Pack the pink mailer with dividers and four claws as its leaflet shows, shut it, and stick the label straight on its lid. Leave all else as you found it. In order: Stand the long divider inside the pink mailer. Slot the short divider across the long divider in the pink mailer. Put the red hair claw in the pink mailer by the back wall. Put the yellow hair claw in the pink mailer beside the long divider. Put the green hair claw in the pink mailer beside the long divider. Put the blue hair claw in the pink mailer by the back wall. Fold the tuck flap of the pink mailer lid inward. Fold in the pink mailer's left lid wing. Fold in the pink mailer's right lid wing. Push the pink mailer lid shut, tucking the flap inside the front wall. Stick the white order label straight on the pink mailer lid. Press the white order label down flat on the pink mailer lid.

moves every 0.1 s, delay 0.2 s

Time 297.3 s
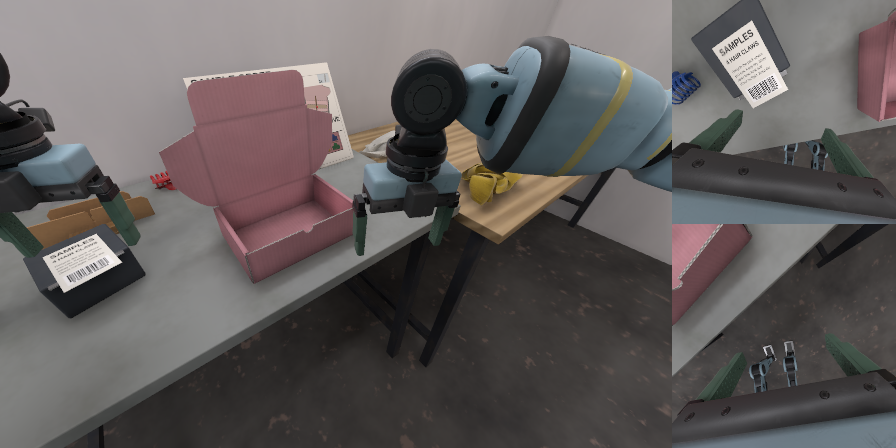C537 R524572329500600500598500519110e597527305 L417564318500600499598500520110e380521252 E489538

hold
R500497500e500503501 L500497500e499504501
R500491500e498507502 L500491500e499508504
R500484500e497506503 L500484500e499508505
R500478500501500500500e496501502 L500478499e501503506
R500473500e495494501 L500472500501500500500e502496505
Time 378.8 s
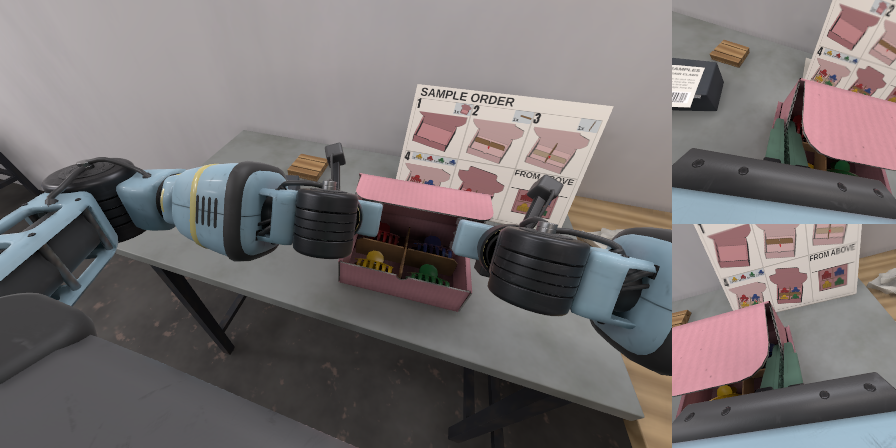C545 R562590334523559578596502471003e620551260 L510590348522559578596500474003e423562322 E519546

R499508497503500498500 L498509497
R500504500500500499500 L500503500501500500500
hold
L499500498
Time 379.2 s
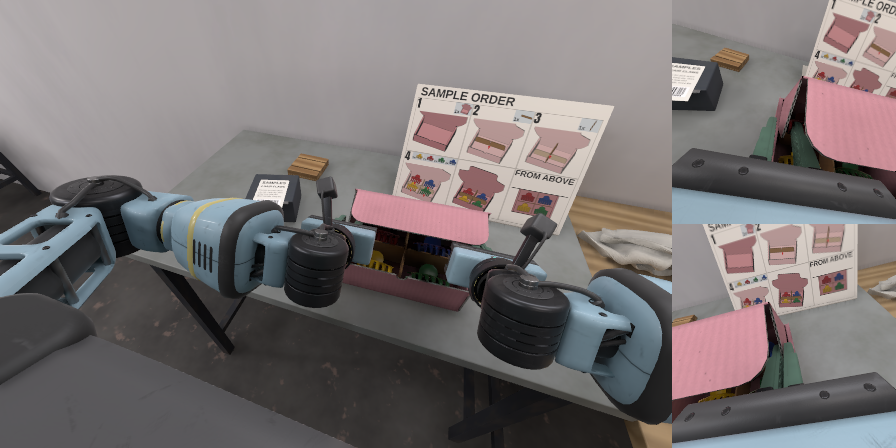C545 R561594331524548584596502472003e620556258 L508595345524549584596500473022e421567320 E519546

L496499489
L491498480500501501500e498499499
L479499484498503506500e483491498
L468499495495507513500e467481496
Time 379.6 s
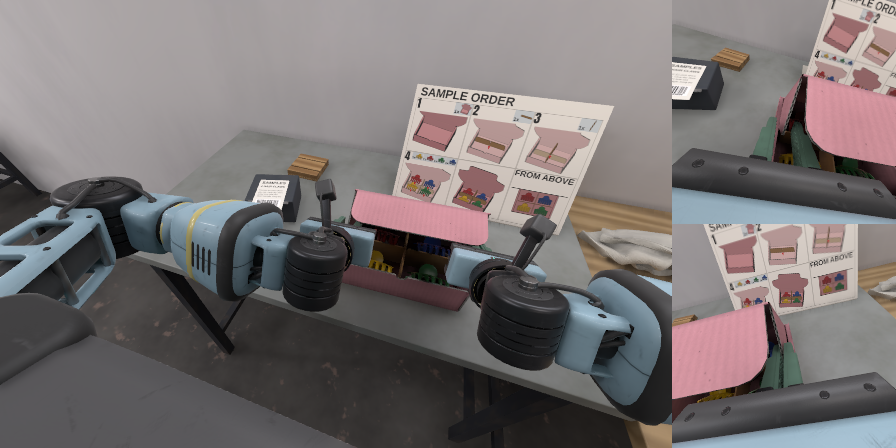C545 R561594331524548584596502472003e620556258 L508595343524549584596500473022e421567320 E519546

R500503500500501499500 L465497507492513518500
R500504500 L470494514491519521497
R500504500500500499500 L484488517491526521500
R500505500500500499500 L498484517491532520497
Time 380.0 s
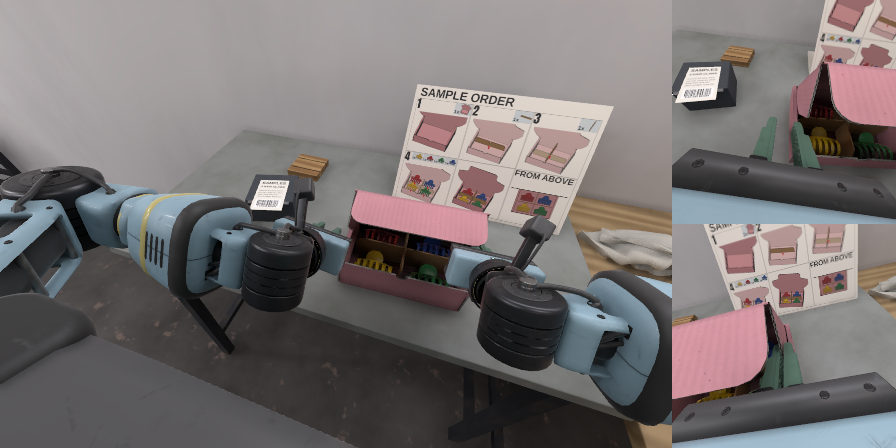C545 R562595331524548585596502472003e620557259 L496594340524559577591513462022e409560318 E519546

R500505500500500499500 L505482516491534518500e487465495
R500505500501500499500 L506481515491533517497e497467499
R500505500 L506481515491532517500
R500505500501501499500 L510484512490534515497
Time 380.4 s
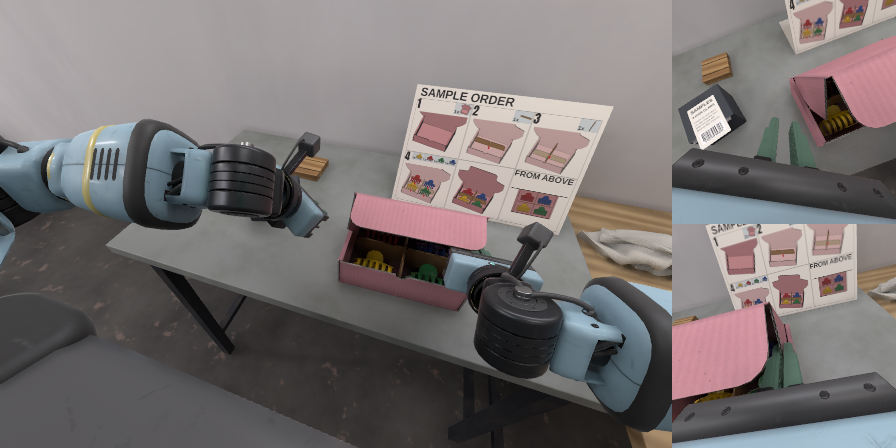C545 R561596330524545586596501472003e620558259 L493588347533576555559529425016e398546314 E519546

R500505500 L515486510489535512500
R500505500500500499500 L524490506486534504497
R500504500500500499500 L540496498481531489500
R500504500500500499500 L546503494478526480497
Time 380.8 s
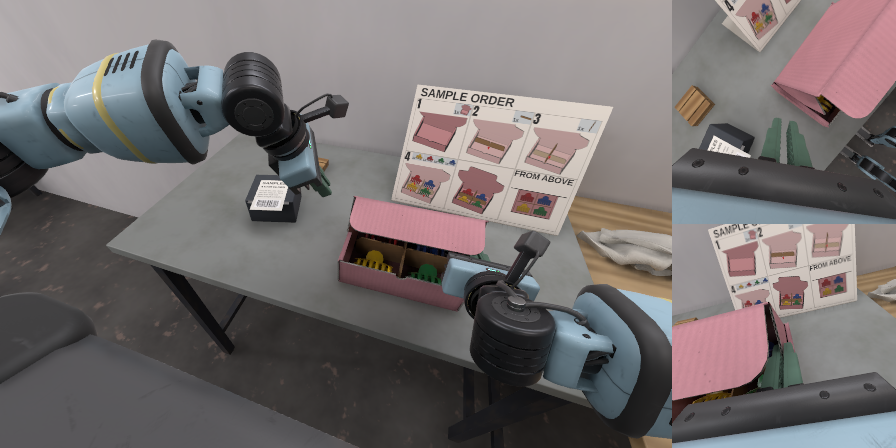C545 R561597330525543587596502472003e620559259 L497581353536590525509523403010e404538317 E519546

L538509494482518482500
R500502501499501500518 L527512494489511489500e521519505
L518516495496505495500e513511503
L510517497
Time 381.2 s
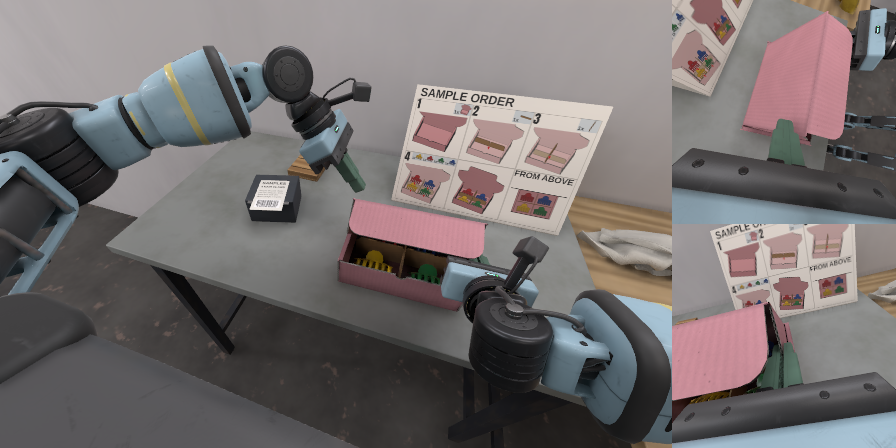C545 R561598330525541588596501472003e620560258 L514581352556581483473498404000e417547322 E519546

L504512498
hold
hold
hold
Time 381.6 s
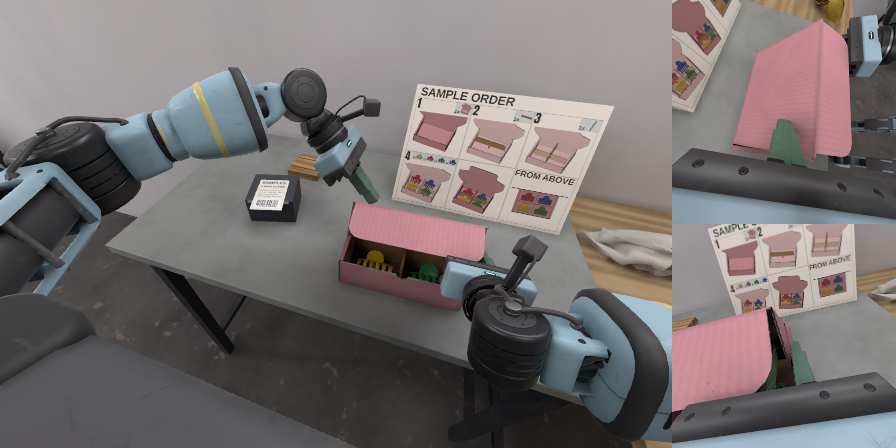C545 R561598330526542587596501471021e620560258 L519586350559578478469496405000e421550323 E519546

hold
R497501489 L500502500
R496501478500499499500e503500497 L500503501499499500500
R506500475498497498500
R519499478496495498500 L500503500
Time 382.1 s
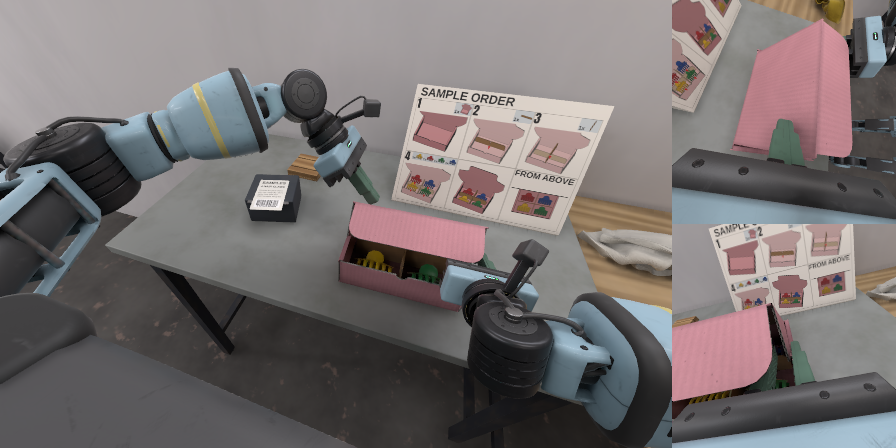C545 R560598326525542587596501472021e620561258 L519586350559578478469496405000e421550323 E519546

R529497483493492497500
R532494488490488495540e531472455
R523488494485482493540e525461459
R510483497480476491540
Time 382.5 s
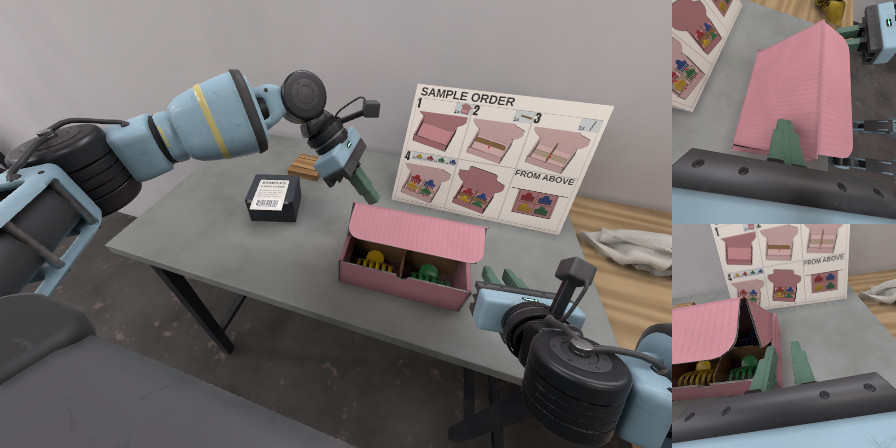C545 R569597318519547586598495482021e629557248 L519586351559577477470495405000e421551323 E519546

R502481500478474490539 L499502499
R498481501478475490500 L499503498
R495481502479475490500 L499504497
R488482505478474490500 L498505496
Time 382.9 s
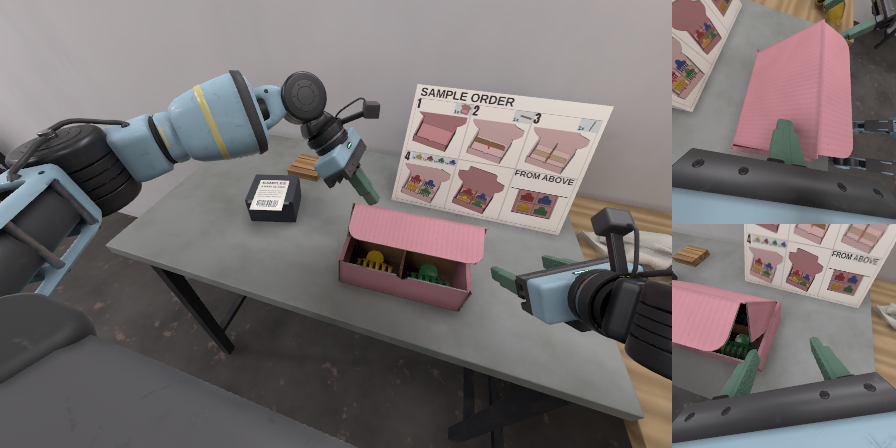C545 R574590317499569573596481520078e637540234 L519587350559577478470496405000e421551323 E519546

R482483509477473490500 L498506496
R475484513476472490500 L498507496
R467486517476471489500 L498508495
R461490518476471489500 L498508494
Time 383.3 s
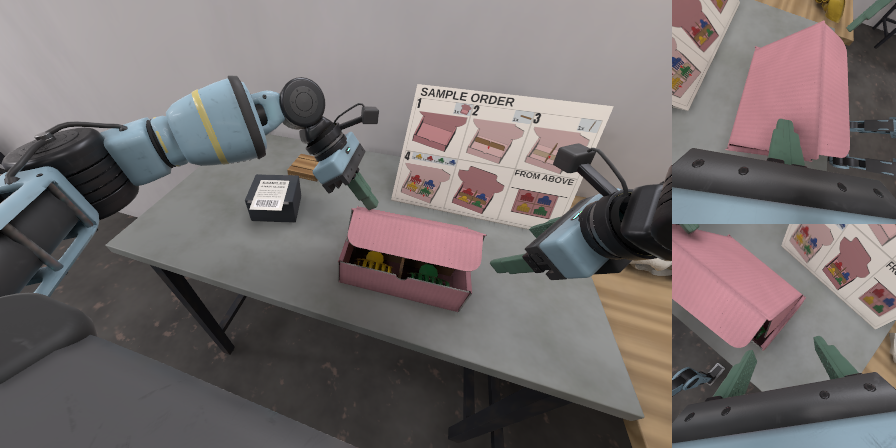C545 R568582320488589544577480561081e631525240 L519588349559577477470495405000e420552323 E519546

R459494517479474490500e445491555 L498508495
R459499516483478492500e444495547 L498507495
R457506514488484494500 L498507496
R458512513491490496500 L498506497
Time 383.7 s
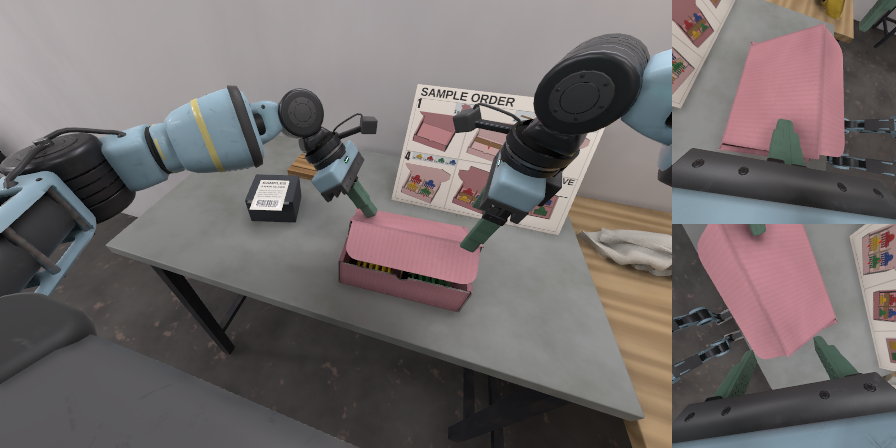C545 R551578328492599509543495590081e611519263 L518592346559577478470495405000e418553322 E519546

R464511511494493497500
R475508507496495498500
R488504503
hold
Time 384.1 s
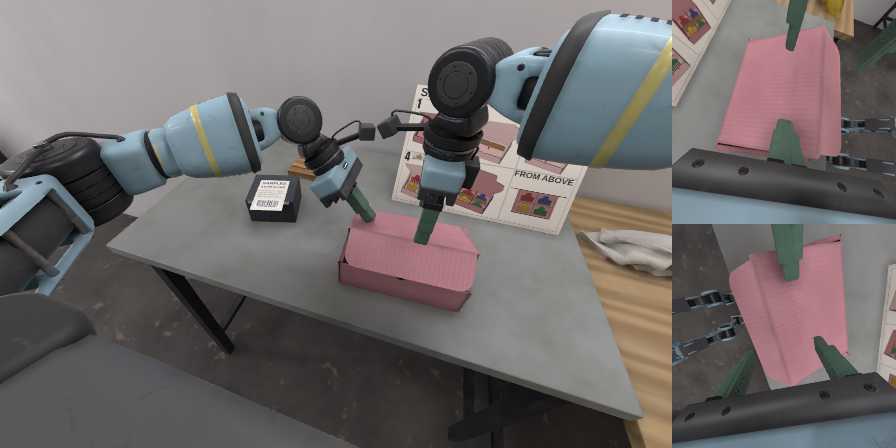C545 R535582332498600495529505596081e590522277 L518593345559577477470495405000e417554322 E519546

hold
hold
hold
R500510499501499500497 L504497508500498501500
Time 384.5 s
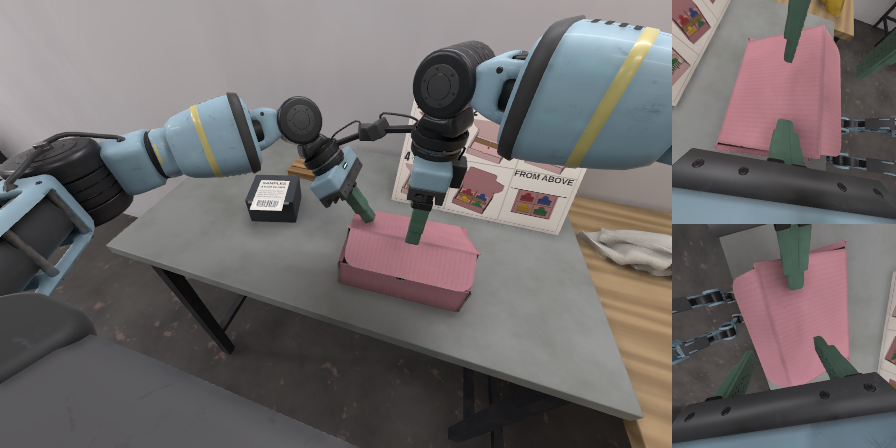C545 R533583333499600494528506596081e586523279 L517593345559577477470495405000e417554322 E519546

R501519497502499499500e505504499 L508495517499494501500
R502524497502499499500e504505500 L514504528497488502500
R501522498 L518515535496482503500
R500521499501500500500 L521521538495480504500e531501505
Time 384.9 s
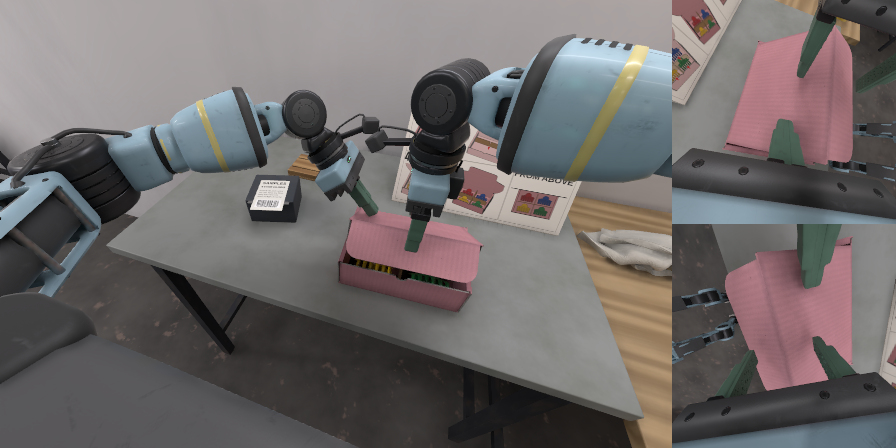C545 R533588332499600496527504596078e587524279 L520592350560578480476494403000e420553323 E519546

R501517500 L521521538495479504500
R501512500 L520522536496479504500
L518523533496480504500
L514526520497487502500
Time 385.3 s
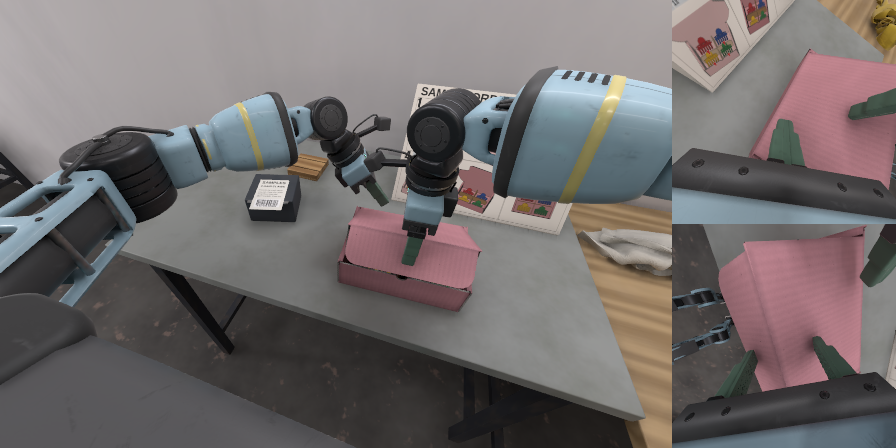C545 R533595331499600498526502596078e588527279 L528601366559580492506486401000e432554325 E519546

R500501500500500500495 L509528507
R500500502501500499500 L503523496
R501499503503500499495 L500514490
R501498504505500499495 L498507492
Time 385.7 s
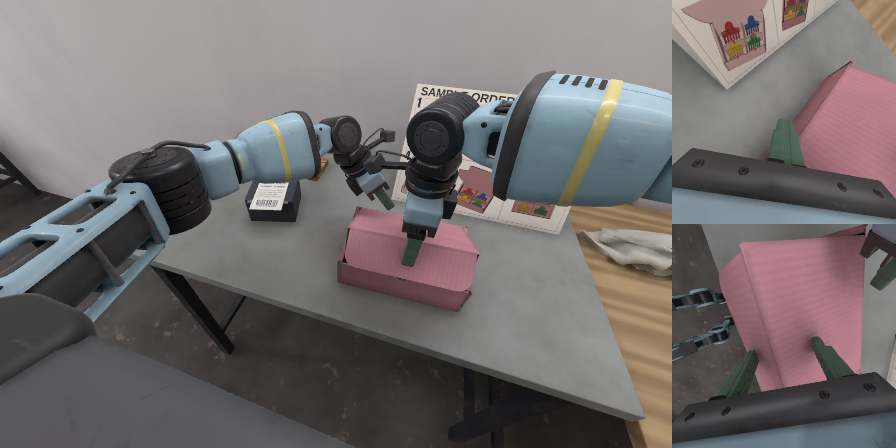C545 R533596331500600498526502596073e588527279 L533612373558582497521482404000e444558324 E519546

R502498505505500499495
R502498506506500498495
R502497507507500498495
R502499507508500497495
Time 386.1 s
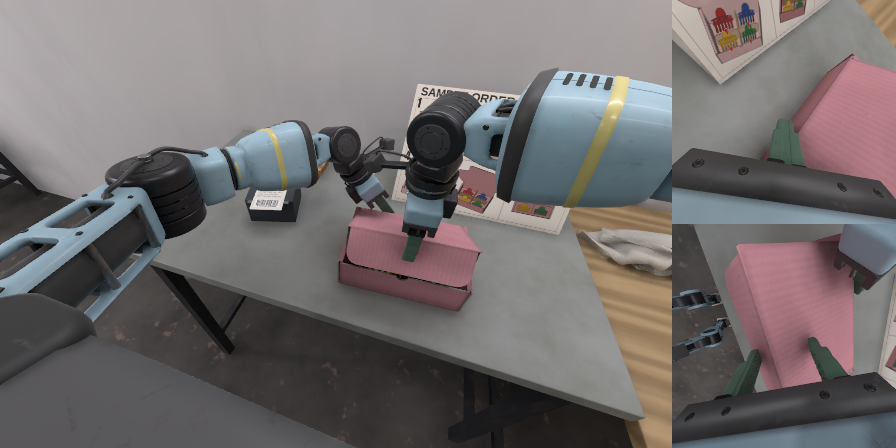C545 R534595333501600505526495596064e589526279 L533614371558582498521483404000e442560324 E519546

R502502506510500497495e502492497
R502504505512500497495e502489497
R501505504513500496495e503491496
R501506503512500496495
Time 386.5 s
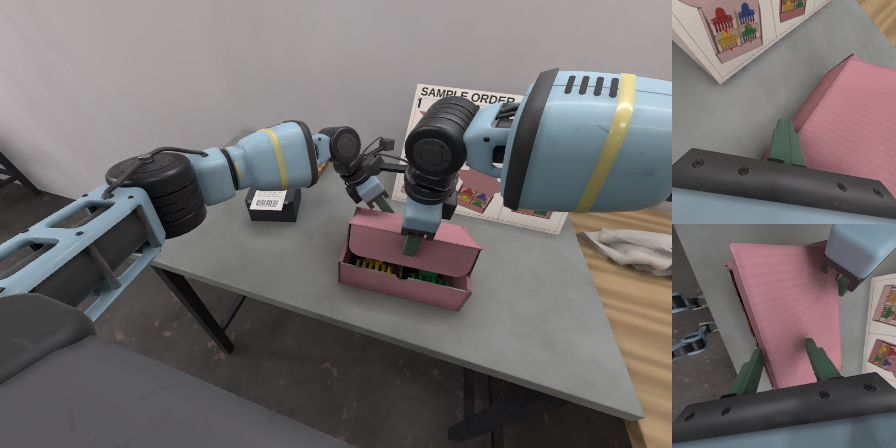C545 R534595335505598518526482595055e590524278 L533614371558582498521483404000e442560324 E519546

R501505503510500497495
R501503503506500498495
R501502502503500499496
hold
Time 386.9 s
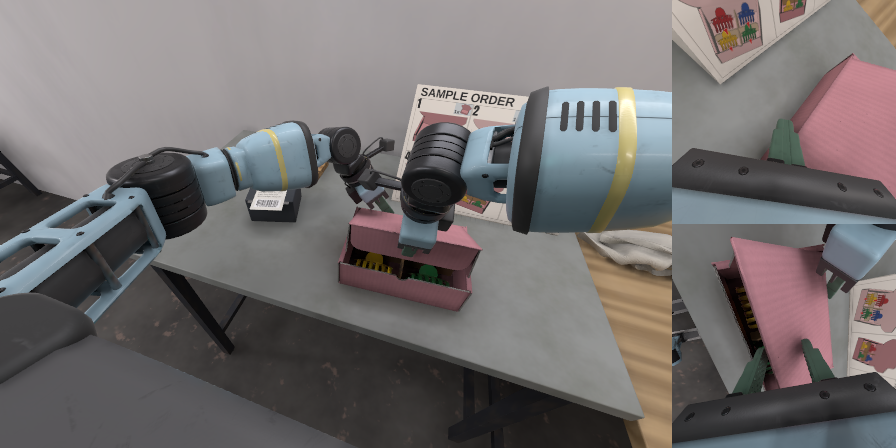C545 R534597336509594532524466591047e591521277 L533614371558582498521483404000e442560324 E519546

hold
R501505500502500499500
R501509498503500499500
R501512497504500499500
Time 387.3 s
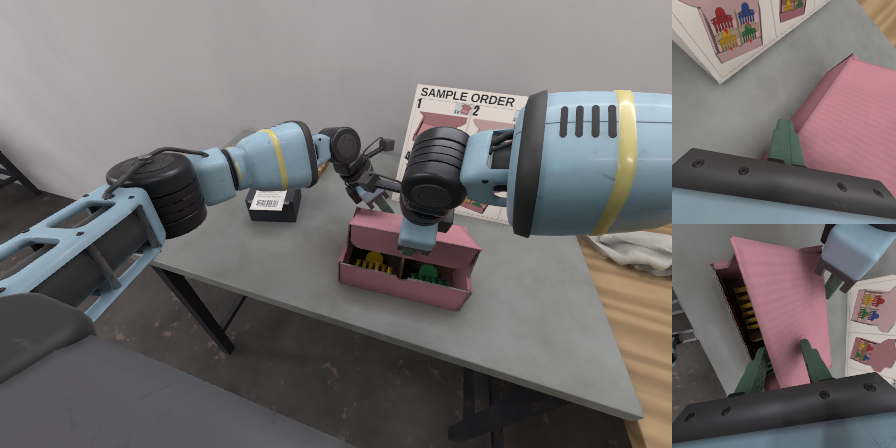C545 R534597336509594534524465590045e591521277 L533614371558582498521483404000e442560324 E519546

R501513497504500499500
R501512498503501498496
R501512497502501498512
R500509495497500500500
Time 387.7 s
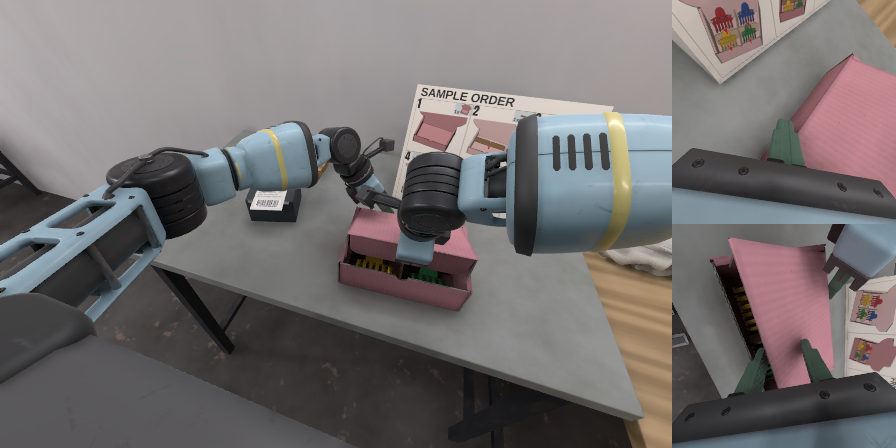C545 R534601334510591540523458588046e591522277 L533614371558582498521483404000e442560324 E519546

R499506494491500503520e499501501
R498503492488500504500e500503501
R497501492487500504508e501505501 L500501500
R498502491488500503500 L496492503
